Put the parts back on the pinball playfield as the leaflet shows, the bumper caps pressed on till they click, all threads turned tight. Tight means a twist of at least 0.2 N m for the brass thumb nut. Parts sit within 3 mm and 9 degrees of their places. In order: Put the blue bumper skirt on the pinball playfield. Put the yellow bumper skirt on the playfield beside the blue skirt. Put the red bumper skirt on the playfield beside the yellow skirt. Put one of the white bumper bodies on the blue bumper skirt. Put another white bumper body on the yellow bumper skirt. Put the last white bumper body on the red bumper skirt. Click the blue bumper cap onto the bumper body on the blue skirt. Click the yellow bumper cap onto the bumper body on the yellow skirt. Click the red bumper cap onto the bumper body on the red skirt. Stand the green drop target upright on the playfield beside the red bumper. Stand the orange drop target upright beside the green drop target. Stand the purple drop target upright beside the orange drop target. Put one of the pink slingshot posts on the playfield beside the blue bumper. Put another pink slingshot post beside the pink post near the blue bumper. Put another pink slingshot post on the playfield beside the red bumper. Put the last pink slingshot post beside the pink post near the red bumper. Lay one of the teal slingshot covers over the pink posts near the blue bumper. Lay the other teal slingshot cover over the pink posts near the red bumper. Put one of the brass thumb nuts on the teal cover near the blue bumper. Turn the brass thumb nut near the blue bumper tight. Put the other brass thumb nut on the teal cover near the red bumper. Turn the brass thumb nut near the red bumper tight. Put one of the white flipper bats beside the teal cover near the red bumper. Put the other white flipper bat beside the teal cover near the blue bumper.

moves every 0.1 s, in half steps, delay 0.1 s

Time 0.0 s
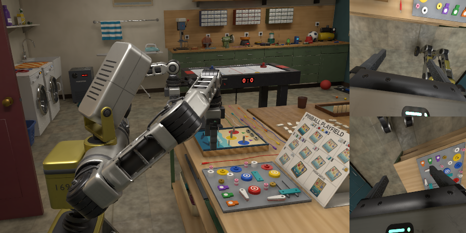C519 R530604487500600500495500600110e505561420 L498610585500600500505500400110e427566586

hold
R500494500 L500494500
R500480500e500482500 L500480500e500482500
R500466500e500464500 L500466500e500464500
R500462500e502456499 L500462500e500458500
R500470500e502466499 L500470500e498466501
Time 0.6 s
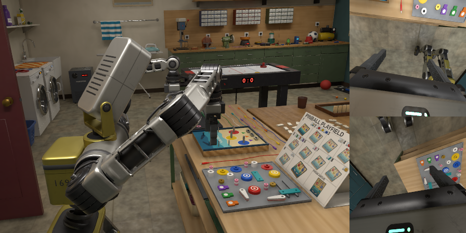C519 R530599487500600500495500600110e504557421 L498604585500600500505500400110e427562586

R500484500e502482499 L500484500
hold
hold
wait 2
B500500501
B500500505
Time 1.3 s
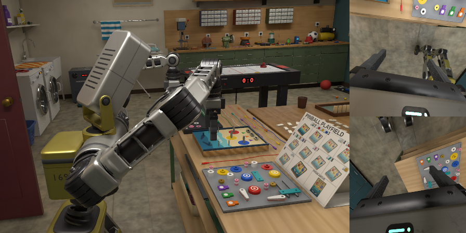C519 R530596487500600500495500600110e505553420 L498601585500600500505500400110e427558586

B500500512
B500500519
B500500526
B500500533
L498500501 B500500540
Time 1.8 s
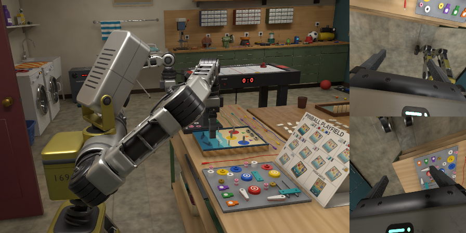C519 R529596492500600500489500599110e507553424 L492601588500600500511500401110e421558586

B500500546
R500500503 B500500552
B500500557
B500500562
B500500567
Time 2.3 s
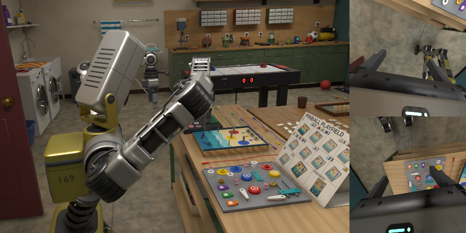C519 R523596510500600500472500596110e514553439 L469601598500600500528500404110e400558582

B500500571
L497500500 B500500575
B500500578
B500500580
B500500582
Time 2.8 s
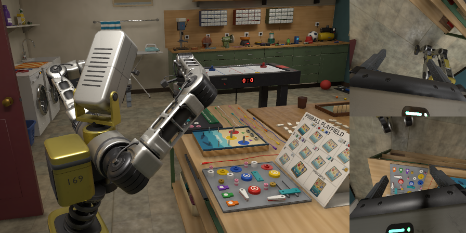C519 R509596534500600500447500585110e519553463 L433601603500600500553500415110e370558569

B500500583
B500500584
B500500584
B500500583
B500500582
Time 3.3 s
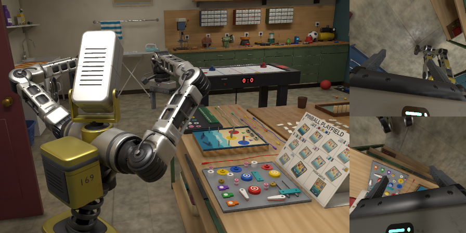C519 R485596555500600500423500564110e516553491 L391601597500600500577500436110e342558545

B500500580
B500500578
B500500575
B500500571
B500500567
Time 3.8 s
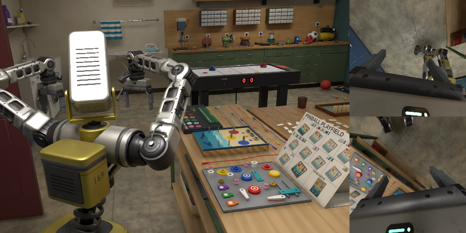C519 R457596567500600500407500538110e506553515 L354601579500600500593500462110e323558515

B500500563
B500500558
L501498502 B500500552
B500500546
B500500540
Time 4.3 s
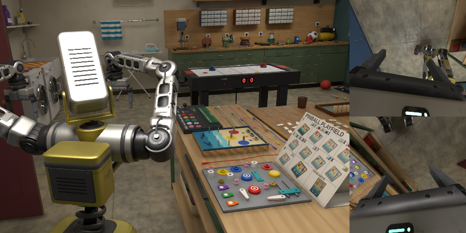C519 R434596570500600500401500516110e493553531 L331601559500600500599500484110e315558490

B500500534
R502500499 B500500527
L501500502 B500500520
B500500513
R501500502 L501500502
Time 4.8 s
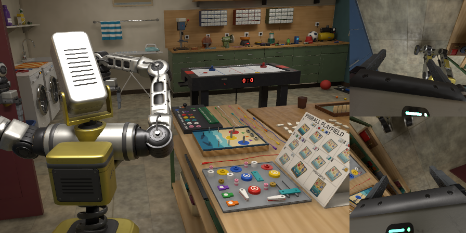C519 R422596569500600500400500504110e486553538 L321601546500600500600500496110e314558476

B503500501
B509500500
B517500500
L500502503 B525500500
B533500500
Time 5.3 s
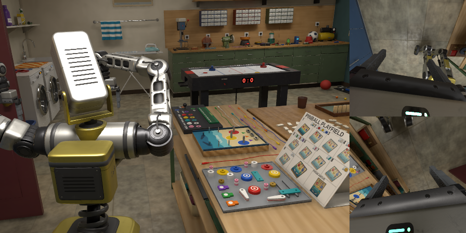C519 R421596573500600500400500503110e485553543 L321601549500600500600500497110e314558478

B540500500
B546500500
B551500500
B556500500
B560500500
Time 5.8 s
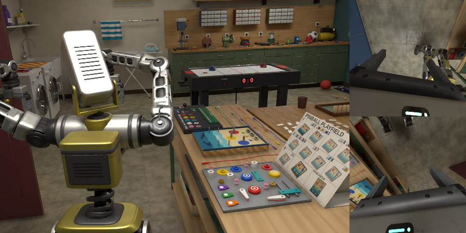C519 R422596596500600500400500503110e486553565 L321601572500600500600500497110e314558501

B564500501
B568500501
R500500500 B570500500
B571500500
B571500500
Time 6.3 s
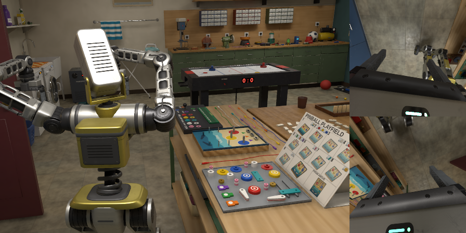C519 R422596631500600500400500503110e487553601 L322601607500600500600500498110e315558536

B570500500
B569500500
B567500500
B564500500
B560500500
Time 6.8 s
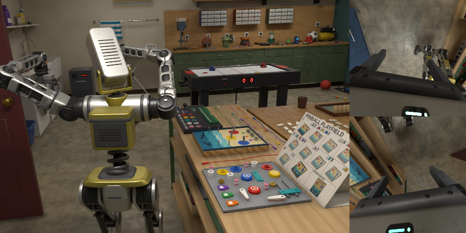C519 R423596669500600500400500503110e488553639 L323601645500600500600500498110e316558574

B556500500
B551500500
B545500500
B538500500
B531500500
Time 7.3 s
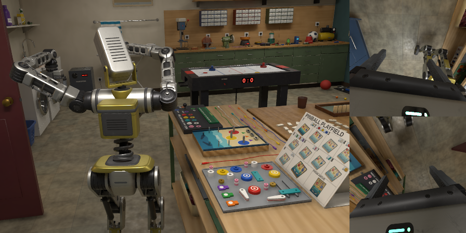C519 R424596699500600500400500503110e488553668 L324601675500600500600500498110e317558604

B523500500
B516500500
B509500500
B503500498
B499500489
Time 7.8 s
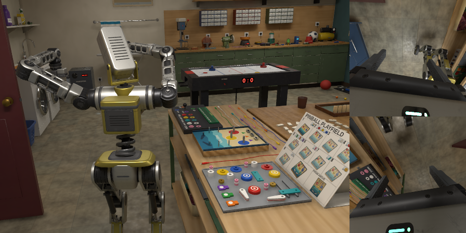C519 R424596711500600500400500503110e489553680 L324601686500600500600500498110e317558615

B499500476
R503500500 L501500502 B500500463
B501500452
L501500502 B501500442
L501500502 B500500435
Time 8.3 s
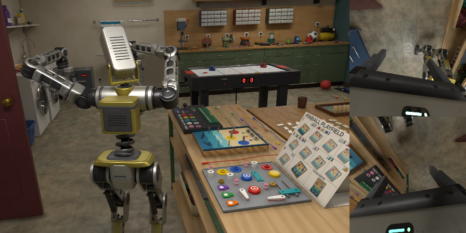C519 R435596711500600500401500513110e496553674 L333601697500600500599500487110e319558628

B500500429
R503500500 B500500425
B500500423
B500500424
L502498499 B500500427
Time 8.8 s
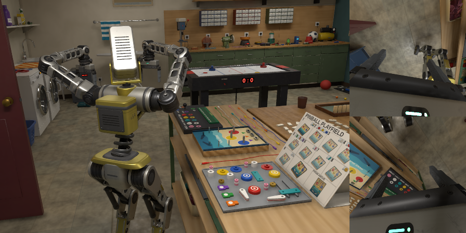C519 R462596707500600500408500539110e511553655 L360601722500600500592500461110e328558658

B500500433
L500500500 B500500440
R497500500 B500500448
B500500458
L497500500 B500500471
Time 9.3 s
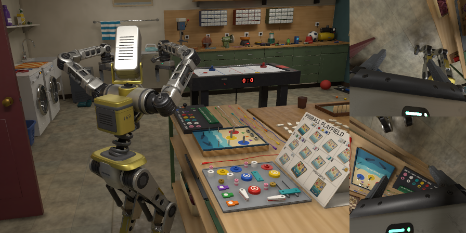C519 R485596697500600500420500560110e520553635 L390601736500600500580500440110e343558683

R498498501 B500500484
L496500498
R498500501
hold
hold
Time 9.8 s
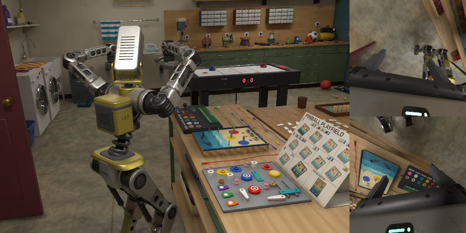C519 R490596694500600500424500565110e521553630 L396601738500600500576500435110e347558688

hold
R502492496500502500500
R506486489500504500500
R524502469500512500500
R541526449500520500496
R552542434500526500500
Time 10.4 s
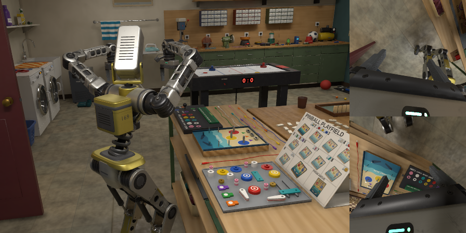C519 R492595691500600500427500568110e523552627 L396601738500600500576500435110e347558688

R555550429500528500489e562506428
R554552427500530500500e557508425
R554552427500530500491e552514426
R556554428498530501500e548518424
R556554428498530501492
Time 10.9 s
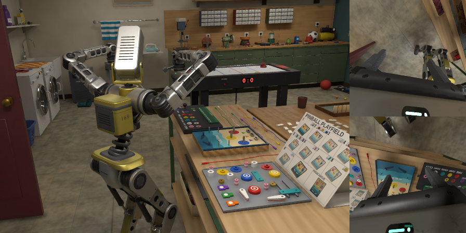C519 R506608672500600501447500585089e540554608 L396601738500600500576500435110e347558688

R554552427500530500500
R554552427499528498492
R556552428499528498500
R556554428500530500492e522536418
R555554429500530500500
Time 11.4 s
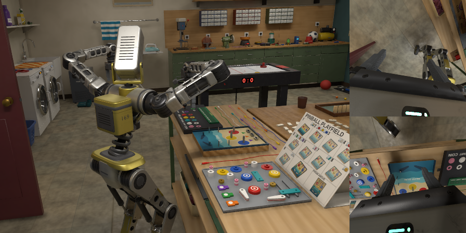C519 R521623653500600500472500596073e550563586 L396601738500600500576500435110e347558688

R554552427500530500491
R555552426497530500500
R556552428497528500492
R555554429500528500500
R554554427500530500493
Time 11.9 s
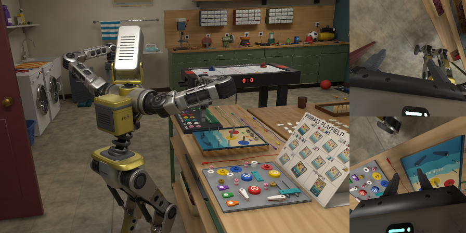C519 R537637633500600500500500600048e553577563 L397601738500600500576500435110e347558688

R554552427500530500500e476578417
R556552428499530498500e470574425
R558554426499530498500
R556554428499528498500
R554552427499528498500
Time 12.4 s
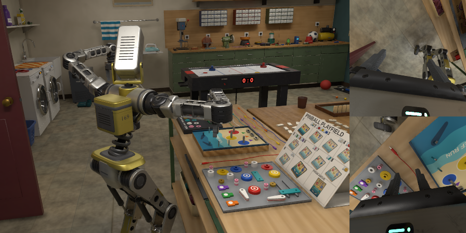C519 R552652613500600501528500596041e546597541 L397601738500600500576500435110e347558688

R555552429500530500500
R556554428500530500500
R555554429499528498500
R549552437499526498500
R541548446499524498500
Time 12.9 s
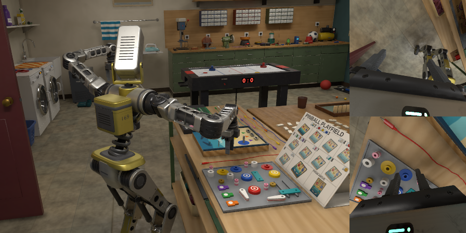C519 R567667593500600500553500585041e535607529 L397601738500600500576500435110e347558688

R525540465500518500500
R513528484500510500500
R505516496e504490502
hold
hold
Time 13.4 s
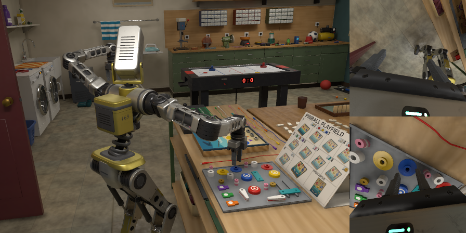C519 R573676585500600500564500576041e533607527 L397601738500600500576500435110e347558688

hold
hold
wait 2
R498508501500502500500
R497516500
R497526500e507490505
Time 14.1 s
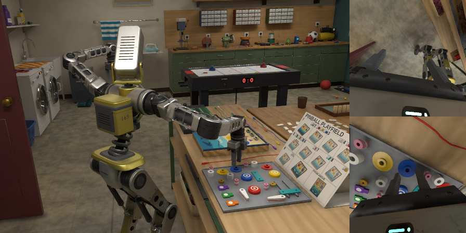C519 R572678585500600500565500576041e533606527 L396601738500600500576500435110e347558688

R500532500e511482506
R500526500e511482506
R498516501
R498506501502500499500
hold
